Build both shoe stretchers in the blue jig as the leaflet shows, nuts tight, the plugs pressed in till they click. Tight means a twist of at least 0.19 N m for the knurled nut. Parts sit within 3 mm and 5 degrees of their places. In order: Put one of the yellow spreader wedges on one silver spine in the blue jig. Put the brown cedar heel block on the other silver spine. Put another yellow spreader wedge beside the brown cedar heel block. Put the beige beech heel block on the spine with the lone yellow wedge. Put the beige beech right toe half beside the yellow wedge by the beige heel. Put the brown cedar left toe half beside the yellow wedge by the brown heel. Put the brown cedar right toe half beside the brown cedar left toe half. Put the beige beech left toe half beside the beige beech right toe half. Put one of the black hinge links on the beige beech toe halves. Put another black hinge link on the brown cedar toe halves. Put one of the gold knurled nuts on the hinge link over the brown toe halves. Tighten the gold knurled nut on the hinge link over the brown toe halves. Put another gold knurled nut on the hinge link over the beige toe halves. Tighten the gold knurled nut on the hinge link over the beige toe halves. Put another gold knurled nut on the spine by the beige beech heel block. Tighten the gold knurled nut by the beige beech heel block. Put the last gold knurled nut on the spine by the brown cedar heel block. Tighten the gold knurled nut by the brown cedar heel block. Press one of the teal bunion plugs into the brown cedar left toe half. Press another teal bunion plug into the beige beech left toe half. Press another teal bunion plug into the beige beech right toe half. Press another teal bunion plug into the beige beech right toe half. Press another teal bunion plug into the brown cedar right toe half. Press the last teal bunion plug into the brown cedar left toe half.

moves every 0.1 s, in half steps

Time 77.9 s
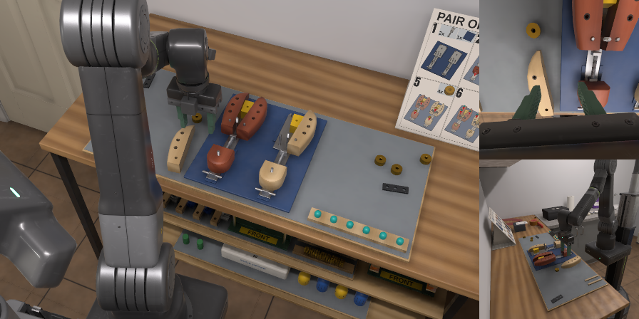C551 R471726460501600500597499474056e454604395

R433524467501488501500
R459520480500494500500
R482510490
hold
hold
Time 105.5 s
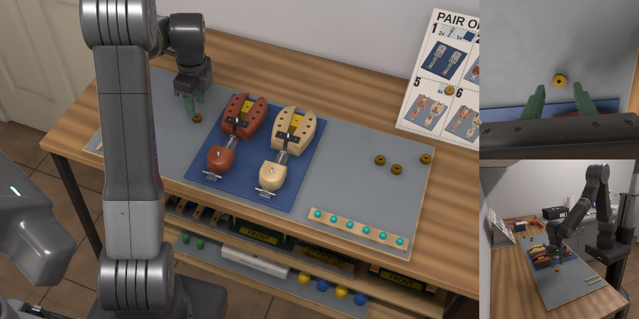C551 R471734486500600500538500593043e454615417

hold
R501498499
R501500499
R501510499
R500520497
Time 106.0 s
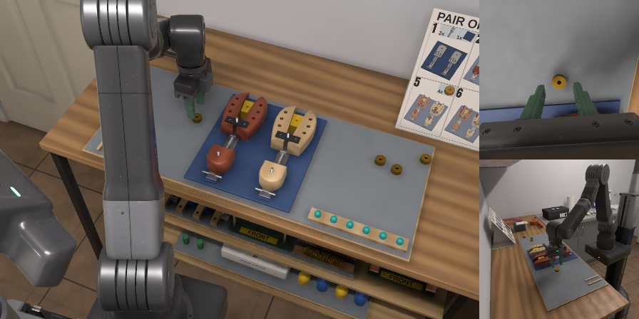C551 R471736485500600500538500593043e454616417

R500532497
R500536497
R501528499
R501518499
hold
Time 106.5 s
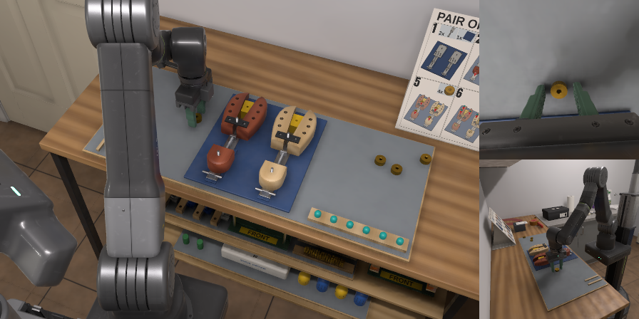C551 R471743486500600500538500593043e455619422

hold
R500498497500500500460
R500500497500500500460
R499500499500500500460
hold
R501498499500500500477
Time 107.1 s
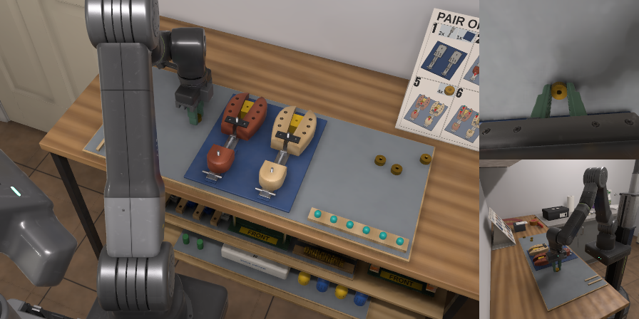C551 R471743486500600499538500593022e454619422

hold
hold
hold
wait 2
R501480496500498500500
R505460494500490500500
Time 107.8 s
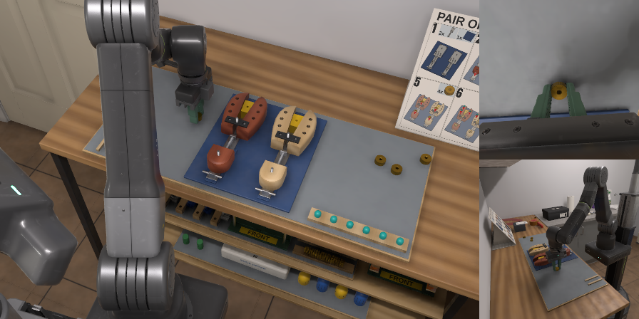C551 R471740485500600499536500593022e455618421

R523442486500460500500
R543432476500428500500
R554434470500412500500
R558442468500406500500
R558450468500404500500
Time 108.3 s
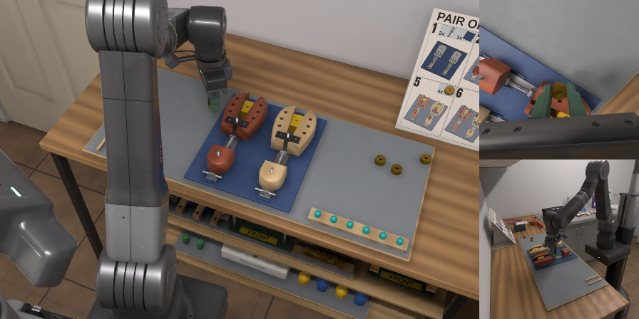C551 R484724479500600500464500593022e459611409

R556456470500406500500
R551466470500410500500
R545476473500420500500
R533490481500442497500
R521500489500462497500
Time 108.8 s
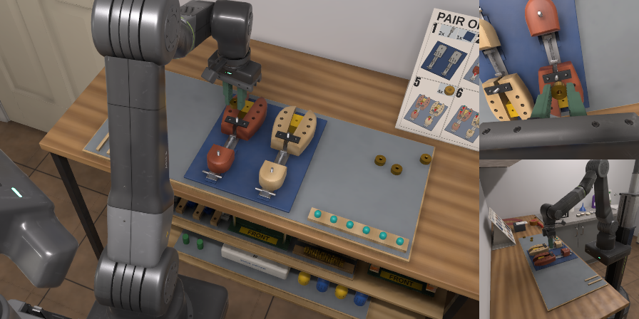C551 R496718472501600500412501548022e464608402

R508502494500480500500
hold
hold
hold
R500512497
R500524497
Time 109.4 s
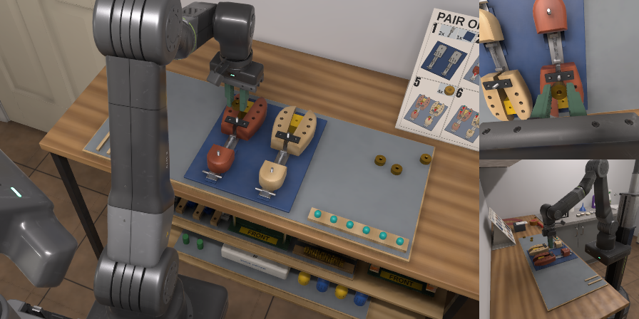C551 R497719472500600500410500543022e464608403

R499528499
R499526499
R500522497
R500518497
R500512497
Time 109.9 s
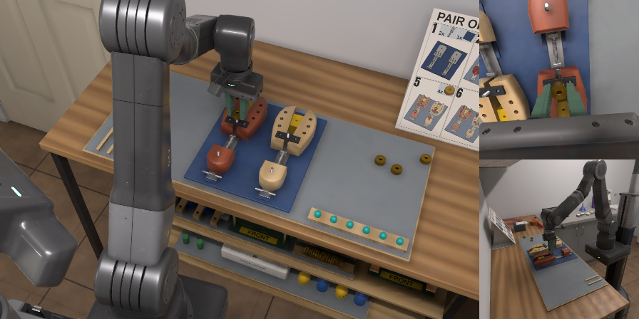C551 R497726472500600500410500543022e465610406

R499508499
R499508499
R499508499
R500508497
R500506497
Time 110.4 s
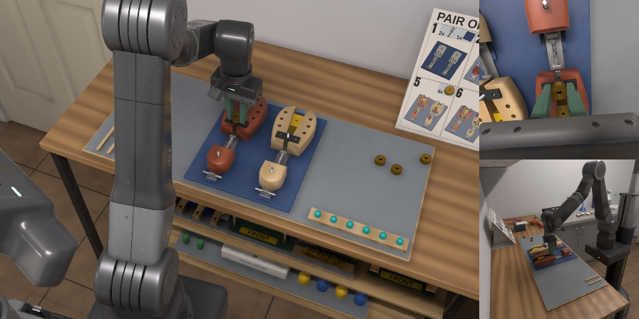C551 R497729472500600500410500543022e465611408

hold
hold
R499500499500500500500
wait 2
R499500499500546500500
R499500499500594500500
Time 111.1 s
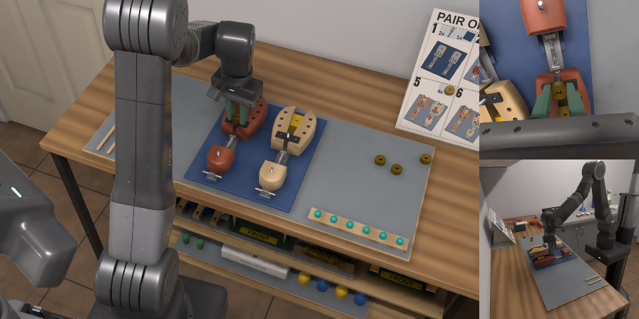C551 R497729472500600500417500555022e466611408

R499500499500608500500
R500500497500608500500
R500500497500608500500
R500500497500608500500
R500500497500610500500
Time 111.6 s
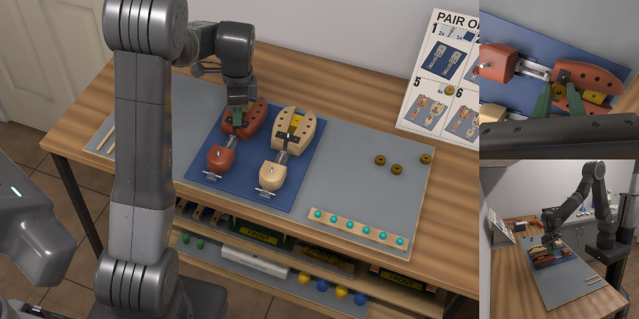C551 R497729472500600500505500600022e466611408

R500500497500610500500
R500500497500608500500
R500500497500608500500
R500500497500610500500
R500500497500610500500
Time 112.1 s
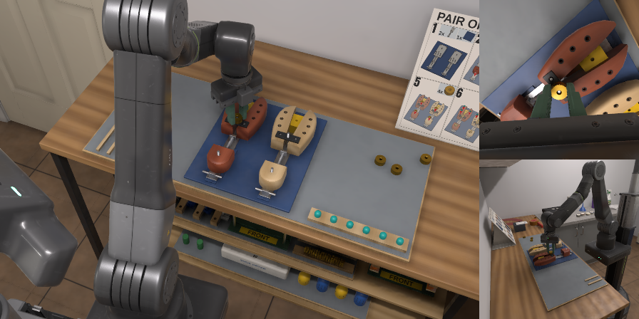C551 R497729472500600500589500545022e466611408

R500500497500608500500
R500500497500608500500
R500500497500610500500
R500500497500610500500
R500500497500608500500
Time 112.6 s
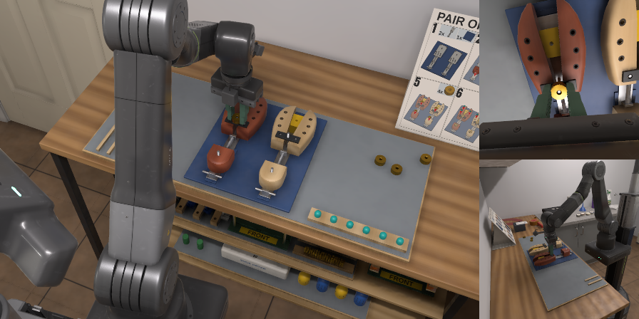C551 R497730472500600500584500445022e466611408

R500500497500608500500
R500498497500608500500
R499498499500608500500
R499498499500610500500
R499498499500610500500
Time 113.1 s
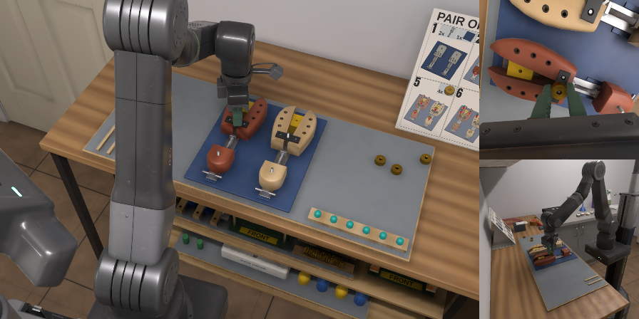C551 R497730472500600500495500400022e466611408

R499498499500608500500
R499498499500608500500
R499498499500610500500
R499498499500610500500
R499498499500608500500
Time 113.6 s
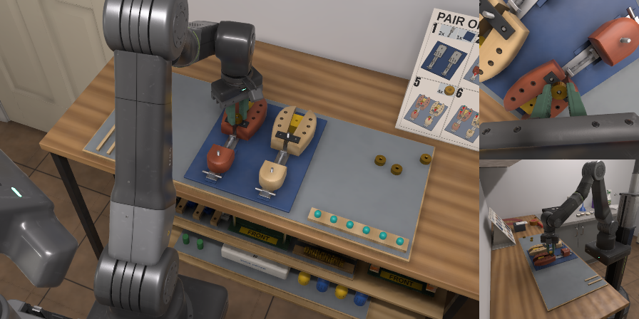C551 R497730472500600500411500455022e466611408

R499498499500600500510
R499498499500562500508
R499498499500522500500
hold
R500500497500492500500
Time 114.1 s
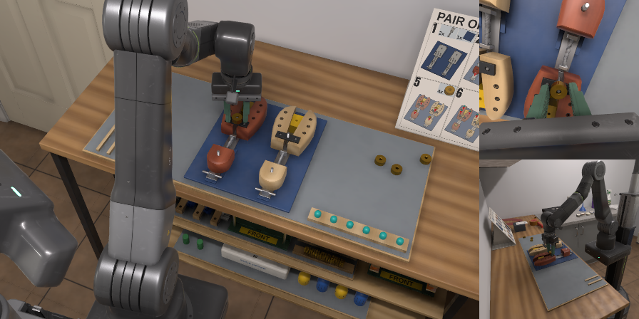C551 R497730472500600500400500502030e466611408

R500500497500452500500
R500498497500412500500
R500498497500396500500
R500498497500392500500
R499498499500390500500
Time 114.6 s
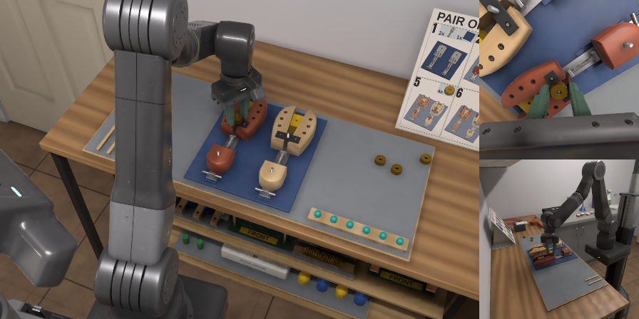C551 R497730472500600500427500432030e466611408

R499498499501390501500
R500498497501392501500
R500498497500392500500
R499500499500390500500
R500500500500390500500
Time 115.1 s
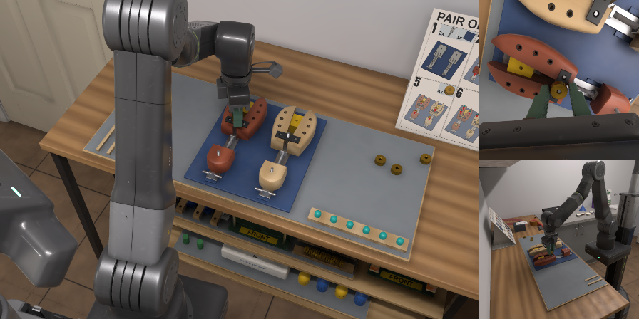C551 R497730472500600500523500403030e466611408

R501498499500392500500
R500498497500392500500
R500498497500392500500
R500498497500390500500
R499498499500390500500
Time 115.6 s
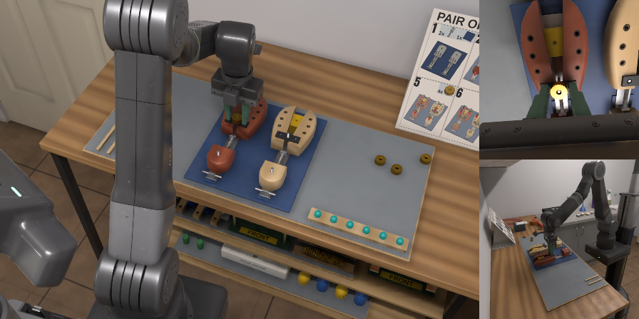C551 R497730472500600500596500471030e466611408

R499498499500392500500
R500500497500392500500
R500500497500392500500
R500498497500392500500
R499498499500390500500
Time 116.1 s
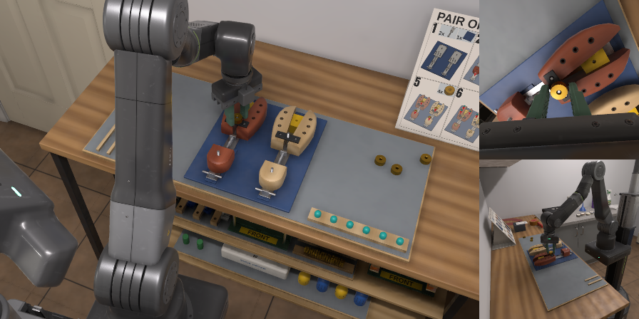C551 R497730472500600499573500568030e466611409

R499498499501390501500
R500498497501392501500
R500498497501392499500
R500498497501390499500
R499498499500390500500
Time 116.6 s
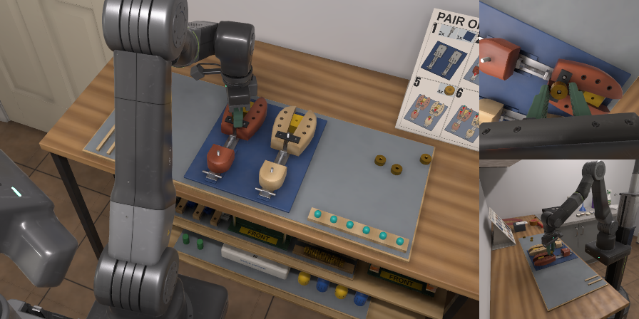C551 R497730472500600500477500597030e466611408

R499498499500392500500
R499500499500392500500
R500500497500398500500
R500498497500438500500
R500498497500480500500
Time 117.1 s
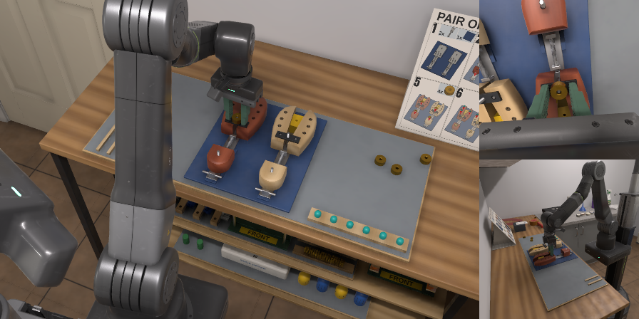C551 R497730472500600500410500544030e466611408

hold
R500498497500500500470
hold
hold
hold
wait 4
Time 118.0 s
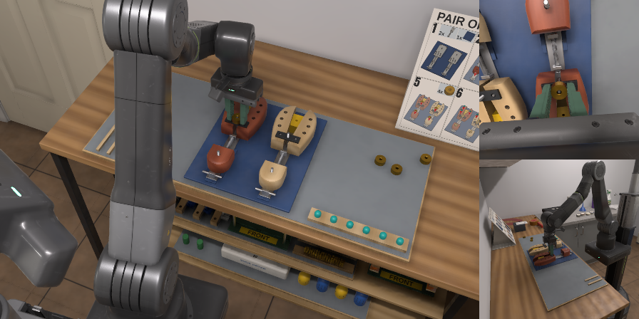C551 R497729472500600500409500542024e466611408

R499500499500546500500
R499500499500594500500
R500500500500608500500
R500500500501608499500
R501500499501608499500
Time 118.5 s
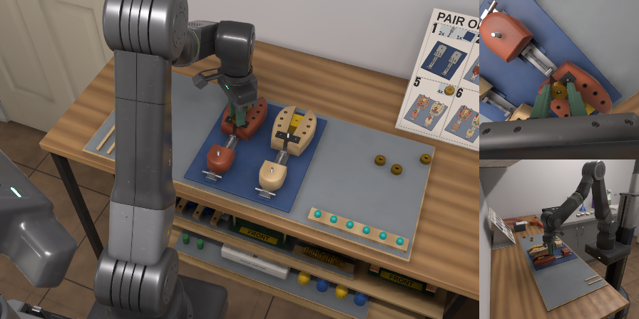C551 R497730472500600500464500593024e466611408

R500498497500608500500
R500498497500610500500
R500498497500610500500
R500498497500608500500
R500498497500608500500
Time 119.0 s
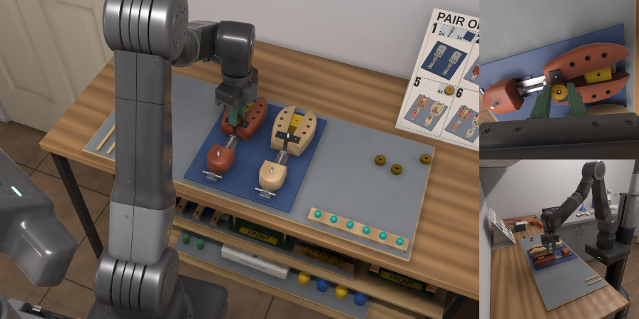C551 R497730472500600500563500578024e466611408

R500498497500610500500
R500498497500610500500
R500498497500608500500
R500498497500608500500
R500498497500608500500
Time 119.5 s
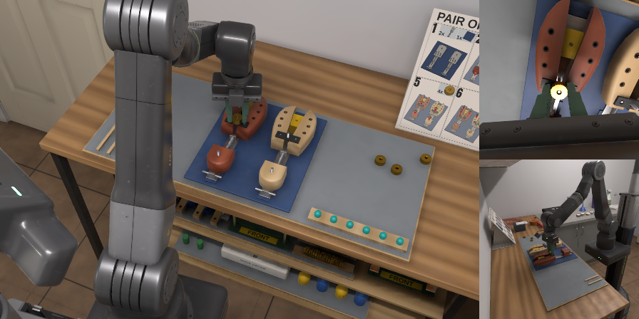C551 R497730472500600500599500485024e466611408

R499498499500610500500
R499498499500610500500
R499498499500608500500
R499498499500608500500
R499498499500610500500
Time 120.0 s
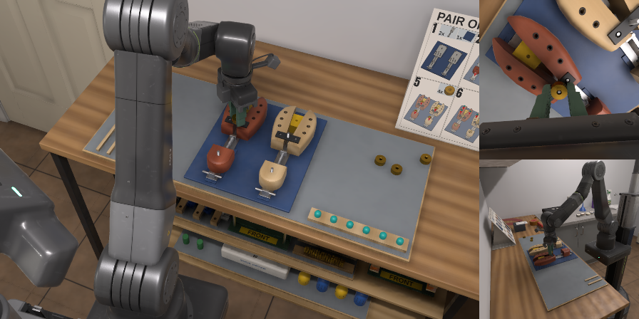C551 R497730472500600500536500407024e466611408

R499498499500610500500
R499498499500608500500
R499498499500608500500
R499498499500608500500
R499498499500610500500
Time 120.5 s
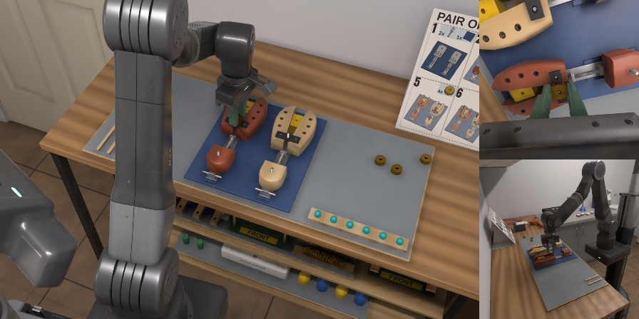C551 R497730472500600500438500422024e466611408

R499498499500610500500
R499498499500608500500
R499498499500600500510
R499498499500562500507
R499498499500522500500
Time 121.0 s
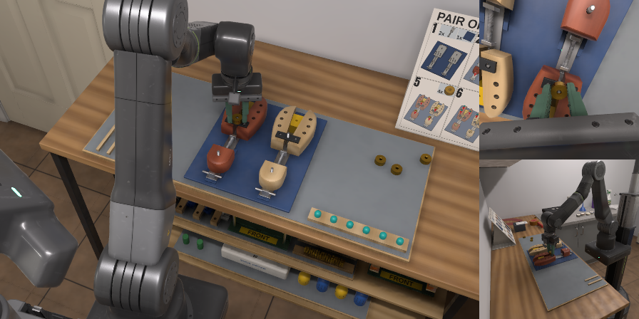C551 R497730472500600500400500499030e466611408

hold
R500498497500492500500
R500498497500454500500
R500500497500412500500
R500500497500394500500
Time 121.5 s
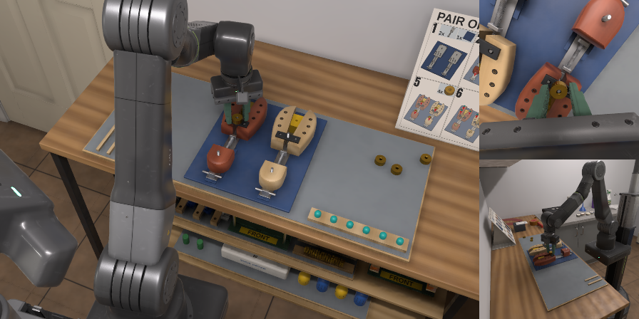C551 R497730472500600500406500467031e466611408

R499498499500392500500
R499498499500390500500
R500498497500390500500
R500498497500392500500
R500498497500392500500
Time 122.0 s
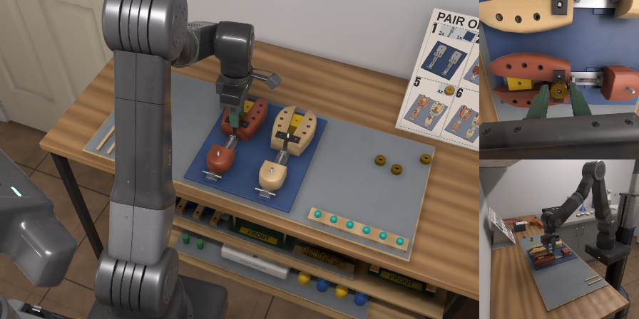C551 R497730472500600500481500402031e465611408

R499500499499390501500
R500500500499390501500
R501498499500392500500
R500498497500392500500
R498498496500392500500
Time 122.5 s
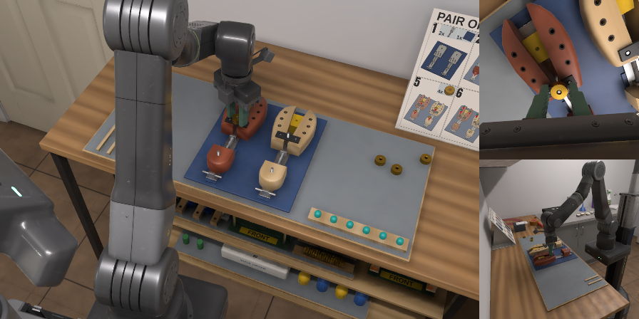C551 R497730472500600500576500435031e466611408

R499500499500392500500
R499498499500390500500
R499498499500390500500
R500498497500392500500
R500498497500392500500
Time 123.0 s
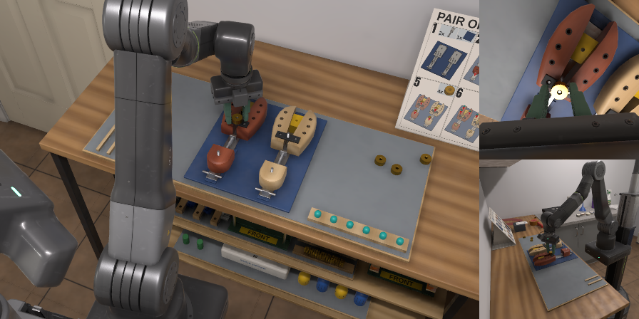C551 R497730472500600500594500533031e466611408

R500498497500392500500
R500500497500390500500
R500500497500390500500
R500498500500392500500
R499498499501392501500
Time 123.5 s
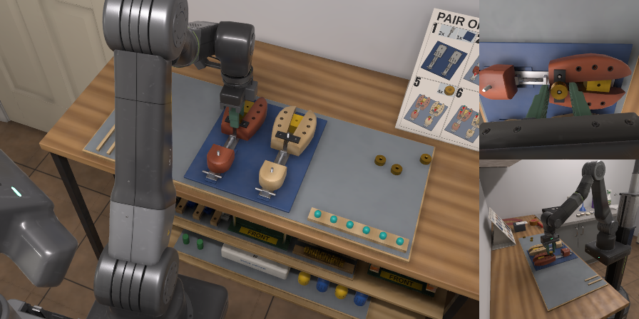C551 R497730472500600500519500598031e466611409

R500498497501390501500
R500498497500390500500
R499498499500392500500
R499500499500392500500
R500500497501400499500
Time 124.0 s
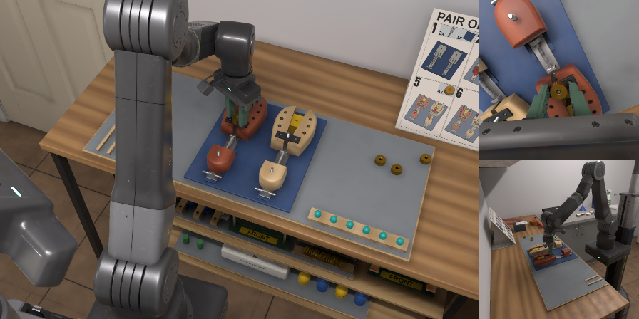C551 R497730472500600500424500565031e466611409

R500498497500438500500
R499498499500478500500
hold
R500498497500500500469
hold
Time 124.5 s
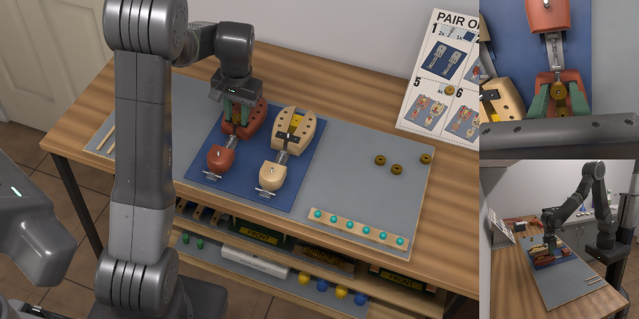C551 R497730472500600500409500541031e466611409

hold
hold
hold
hold
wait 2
R499498499500548500500
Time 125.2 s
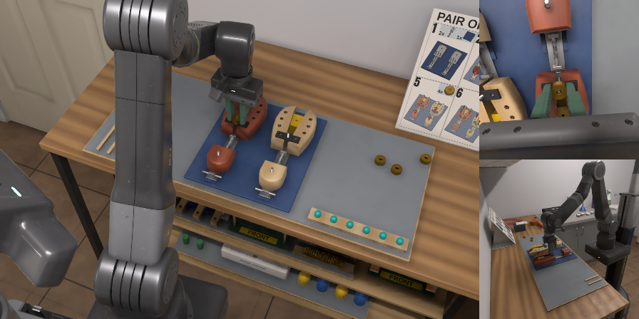C551 R497730472500600500409500541022e466611409

R499498499500594500500
R499498499500608500500
R499498499501608499500
R499498499501608499500
R500498497500608500500
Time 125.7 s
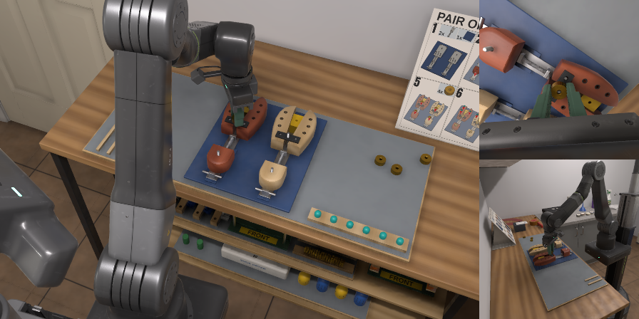C551 R497730472500600500484500599022e466611408

R500498497500610500500
R500498497500610500500
R499498499500608500500
R499498499500608500500
R499498499500610500500
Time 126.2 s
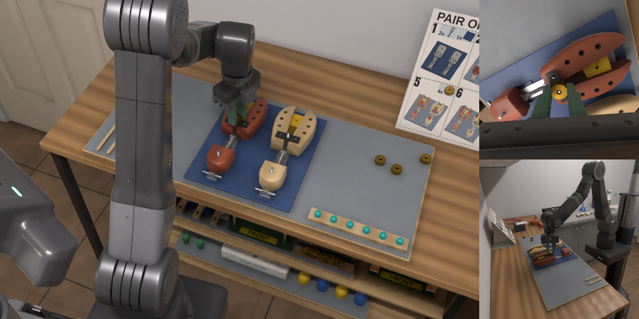C551 R497730472500600500577500564022e466611408

R500498497500610500500
R500498497500608500500
R500498497500608500500
R499498499500610500500
R499498499500610500500
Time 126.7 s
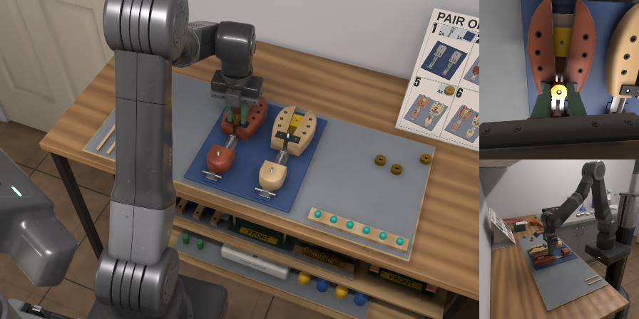C551 R497730472500600500593500465022e466611408

R499498499500608500500
R499498499500608500500
R499498499500610500500
R499498499500610500500
R499498499500608500500
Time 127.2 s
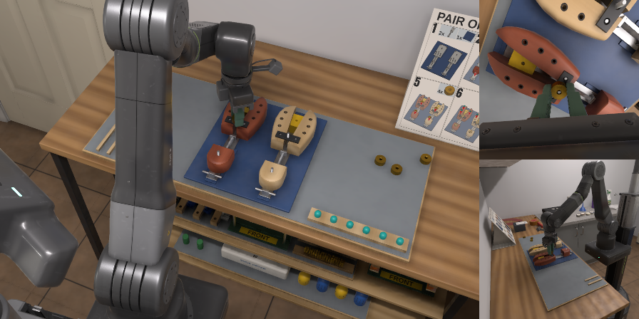C551 R497730472500600500516500401022e466611408

R499498499500608500500
R499498499500610500500
R499498499500610500500
R499498499500608500500
R499498499500608500500
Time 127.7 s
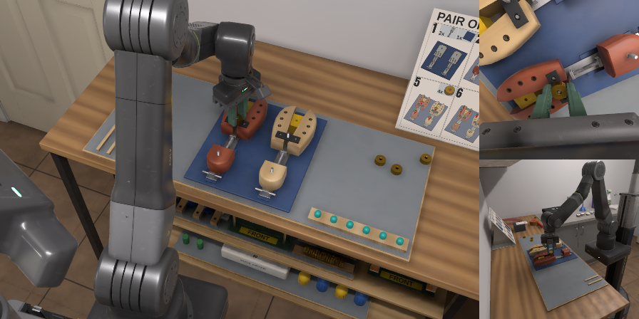C551 R497730472500600500423500437022e466611408

R499498499500610500500
R499498499500602500510
R499498499500562500508
R499498499500520500500
hold
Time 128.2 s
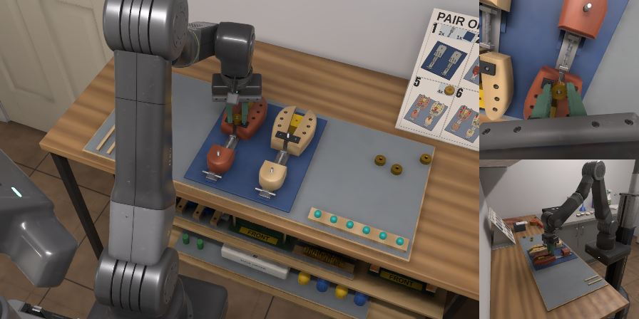C551 R497730472500600500400500501022e466611408

R499498499500500500500
hold
R500498497500492500500
R500498497500454500500
R500498497500412500500
